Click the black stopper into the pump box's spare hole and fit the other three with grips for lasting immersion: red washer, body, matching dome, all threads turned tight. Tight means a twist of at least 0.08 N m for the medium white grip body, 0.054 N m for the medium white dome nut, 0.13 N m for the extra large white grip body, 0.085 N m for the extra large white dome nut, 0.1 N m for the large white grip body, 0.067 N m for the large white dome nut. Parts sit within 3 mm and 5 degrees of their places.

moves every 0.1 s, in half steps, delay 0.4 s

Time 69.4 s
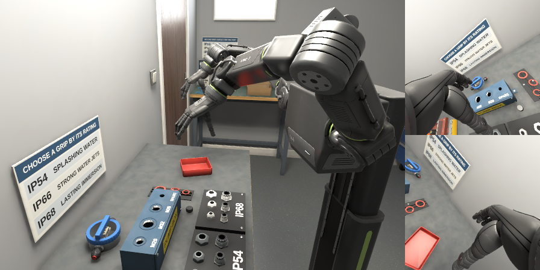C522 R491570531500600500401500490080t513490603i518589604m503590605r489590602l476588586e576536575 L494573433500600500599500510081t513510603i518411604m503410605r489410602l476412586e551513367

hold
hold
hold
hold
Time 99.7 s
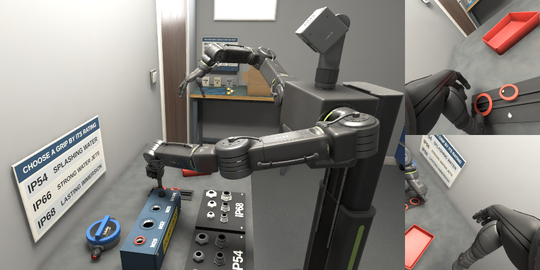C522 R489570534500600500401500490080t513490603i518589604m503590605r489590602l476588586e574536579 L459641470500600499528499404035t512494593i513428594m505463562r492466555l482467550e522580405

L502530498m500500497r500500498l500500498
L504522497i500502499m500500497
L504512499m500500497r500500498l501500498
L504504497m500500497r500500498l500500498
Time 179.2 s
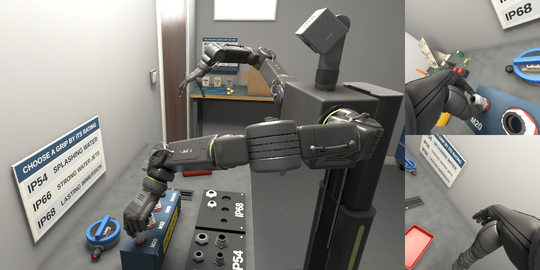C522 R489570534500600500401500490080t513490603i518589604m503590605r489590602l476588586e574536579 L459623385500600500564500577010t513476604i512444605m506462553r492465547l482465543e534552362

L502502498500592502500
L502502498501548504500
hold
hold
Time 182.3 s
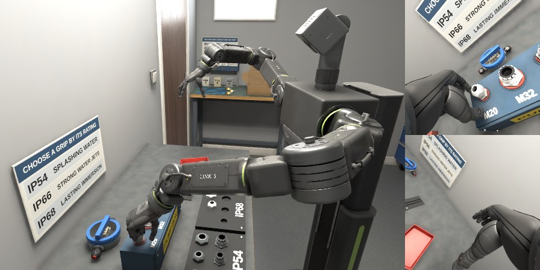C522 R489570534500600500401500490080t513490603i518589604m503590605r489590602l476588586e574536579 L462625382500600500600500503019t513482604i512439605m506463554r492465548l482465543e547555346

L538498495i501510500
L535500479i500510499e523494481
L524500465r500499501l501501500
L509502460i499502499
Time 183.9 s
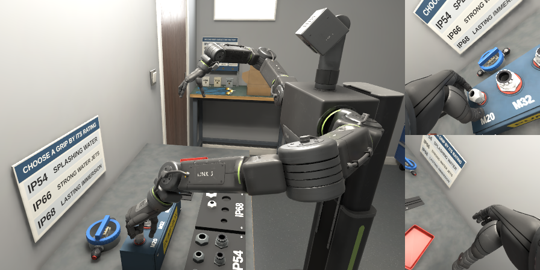C522 R489570533500600500401500490080t513490603i518589604m503590605r489590602l476588586e574536579 L462625385500600500600500503022t513483604i512433606m505463560r492466553l482467548e546555347

L524500465i499507499
L512500457
L492502457i498499500
L475502464i498497501
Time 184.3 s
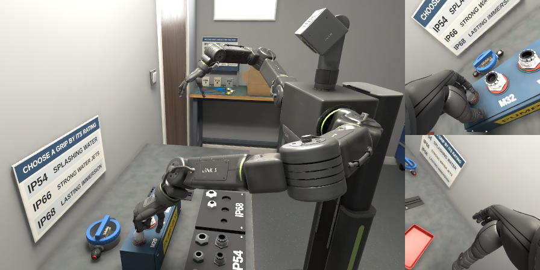C522 R490570534500600500401500490080t513490603i518589604m503590605r489590602l476588586e575536579 L467625388500600500600500502019t513483604i515438605m506463560r492466553l482467548e548554345

L463500487i499496501l500500501
L463498509i500496501m500500501r500500501
L476498527
L492498536i500498500m500500502r500500502l500500501
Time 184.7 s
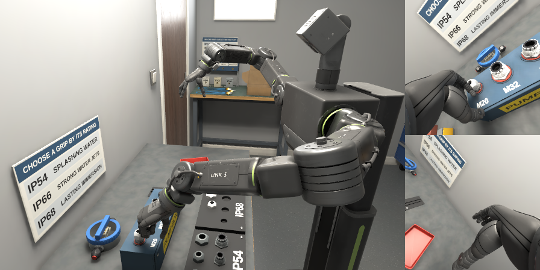C522 R490570534500600500401500490080t513490603i518589604m503590605r489590602l476588586e574536579 L469625382500600500600500502016t513483604i514444604m506463560r492466553l482467548e551554343

L507498535
L516498534
L527498524i501505500
L533500516i501508499e507492495
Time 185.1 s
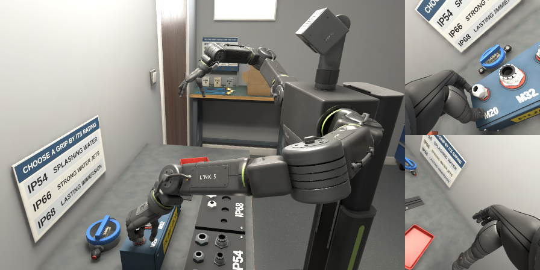C522 R489570534500600500401500490080t513490603i518589604m503590605r489590602l476588586e574536579 L462625382500600500600500503019t513483604i512438606m506463561r492466554l482467549e546555347

L535500512i501509499
L527500513i500510499
L494498511i500506499
L460500505502498500500i499500500
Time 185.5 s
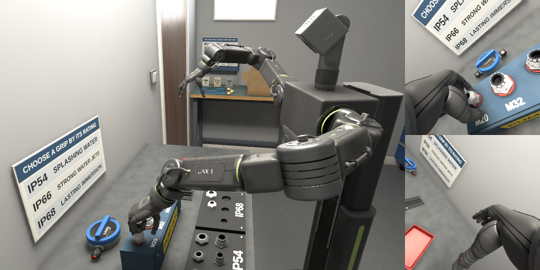C522 R489570534500600500401500490080t513490603i518589604m503590605r489590602l476588586e575536579 L463625387500600500600500502022t513483604i512432606m506463562r492466556l482467550e546555347

L452502482502484500500i500497500
L464502462500464500500i500496501
L483500462500430500500e478498524
L496498476498400500500e460498546
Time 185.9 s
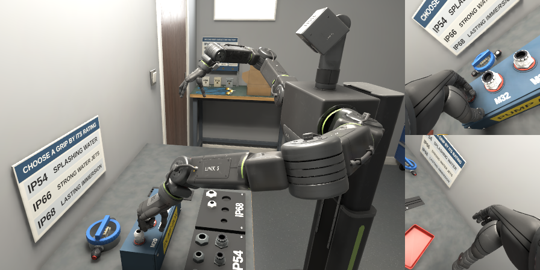C522 R490569534500600500401500490080t513490603i518589604m503590605r489590602l476588586e574536579 L466625390500600500600500503017t513483604i513442605m506463562r492466556l482467550e545554348

L501498492498380500500e444496569
L502498500498380502500e440496580
L500498502496414503500
hold
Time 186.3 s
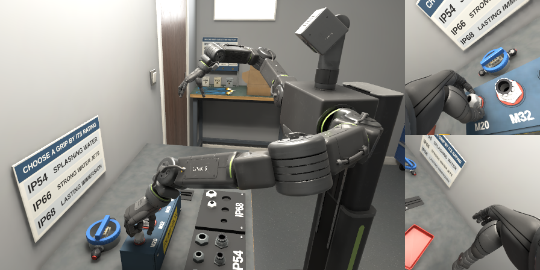C522 R489570534500600500401500490080t513490603i518589604m503590605r489590602l476588586e574536579 L460625385501600501596499530019t513483604i513438605m506463562r492466556l482467550e540554353

hold
L506498497
hold
hold
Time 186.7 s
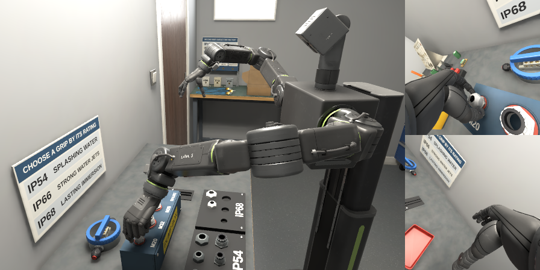C522 R489570534500600500401500490080t513490603i518589604m503590605r489590602l476588586e574536579 L459625385500600500561500580019t513483604i513438605m506463562r492466556l482467550e533554363

hold
L502500500500504500500
L504498499502524500500
L504498497502548500500
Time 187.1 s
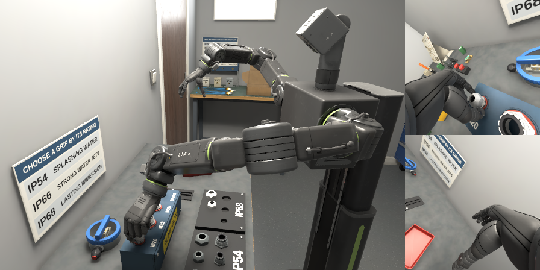C522 R490570534500600500401500490080t513490603i518589604m503590605r489590602l476588586e574536579 L460625384500600500558500581019t513483604i513438605m506463562r492466556l482467550e533554363

L504498497500564500500
L504498497500566500500
L502498500500548500500
hold
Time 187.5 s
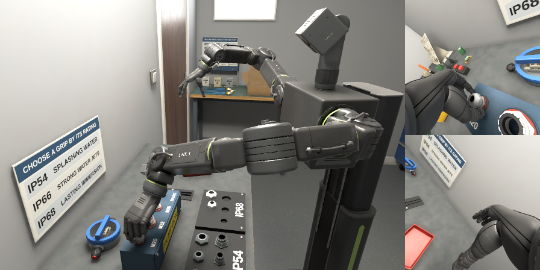C522 R489570534500600500401500490080t513490603i518589604m503590605r489590602l476588586e574536579 L460625385500600500564500576019t513483604i513438605m506463562r492466556l482467550e534553361

hold
hold
hold
Lt500497500i500503500
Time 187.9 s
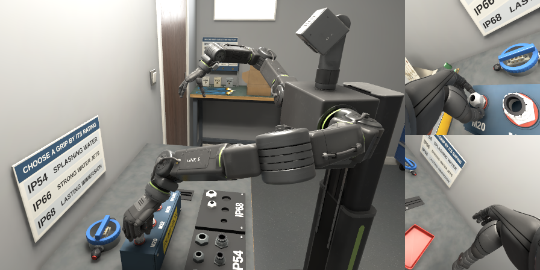C522 R490570534500600500401500490080t513490603i518589604m503590605r489590602l476588586e574536579 L460625384500600500587500550019t513483604i513438605m506463562r492466556l482467550e538554355

Lt500495500i500505500
Li500505500
Lt500496500i500505500
Lt500496500i500506500
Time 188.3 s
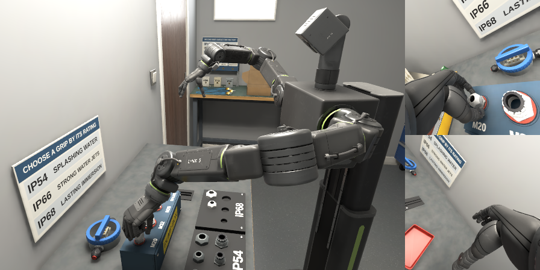C522 R489570534500600500401500490080t513490603i518589604m503590605r489590602l476588586e574536579 L460625385500600500587500549019t513483604i513438605m506463562r492466556l482467550e539554355

Li500501500
Lt500497499i500505498
Lt500491498i501511497m500500498r500500498l501500499
Lt501486495i502517494m500500497l501500498
Lt501485495r500500497
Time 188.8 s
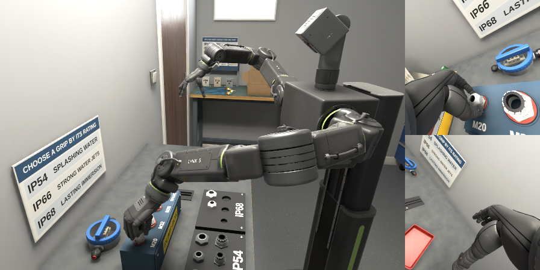C522 R489570534500600500401500490080t513490603i518589604m503590605r489590602l476588586e574536579 L460625385500600500587500549010t513477604i512444605m506463562r492466555l482467549e539554355

L504498499500504502500t502484495i503517494m500500497l500500498
L504498499500526502500m500500497r500500498l500500498e512494488
L504498499500552500500r500500498
L504498499500570500500m500500497r499500498l500500498
L504500499502576500500
L504498499502578500500t501485496m500500497r500500498l500499498
L504498499502578500500e517506483
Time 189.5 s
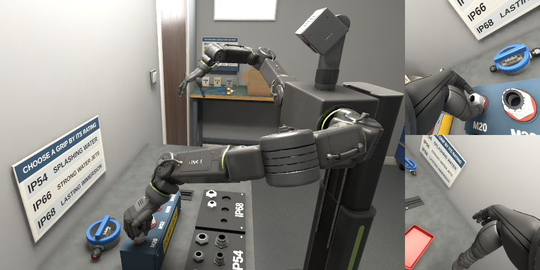C522 R489570534500600500401500490080t513490603i518589604m503590605r489590602l476588586e574536579 L460625385500600500591500541009t513476604i513445605m506463558r492466552l482467547e539553354

L502498500500578502500
L502498500500574502500m500499498r500499498l500499499
L502498500500552502500
L504498499502526502500
